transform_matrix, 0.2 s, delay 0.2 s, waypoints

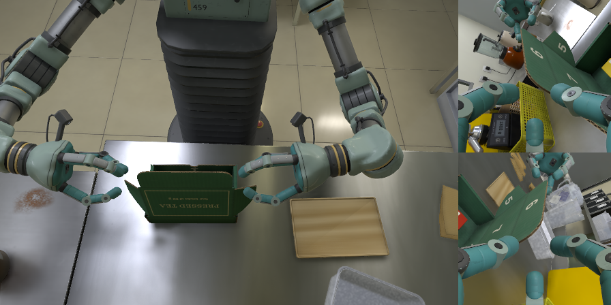R 578 -161 240, 9 97 -21, 85 4 53, 35, tips 0 -25 147, 22 13 147, -22 13 146. L 566 87 238, 18 -96 -21, -85 -4 -53, 34, tips 0 26 146, 21 -12 146, -22 -12 147. Base. Camera 791 48 789, -45 0 -89, -4 100 2
right matrix: -0.524 0.848 0.087 0.578 0.221 0.037 0.974 -0.161 0.823 0.529 -0.207 0.240; gripper: 0.035; thumb: 0.000 -0.025 0.147; index: 0.022 0.013 0.147; middle: -0.022 0.013 0.146
left matrix: -0.499 -0.849 0.175 0.566 -0.269 -0.040 -0.962 0.087 0.824 -0.527 -0.208 0.238; gripper: 0.034; thumb: 0.000 0.026 0.146; index: 0.021 -0.012 0.146; middle: -0.022 -0.012 0.147
base: 0.000 0.000 0.000

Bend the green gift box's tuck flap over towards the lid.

right matrix: -0.526 0.846 0.087 0.578 0.224 0.039 0.974 -0.160 0.821 0.531 -0.210 0.239; gripper: 0.036; thumb: 0.000 -0.026 0.146; index: 0.023 0.013 0.147; middle: -0.023 0.013 0.147
left matrix: -0.500 -0.848 0.175 0.567 -0.270 -0.040 -0.962 0.086 0.823 -0.528 -0.209 0.239; gripper: 0.036; index: 0.022 -0.013 0.146; middle: -0.022 -0.013 0.147
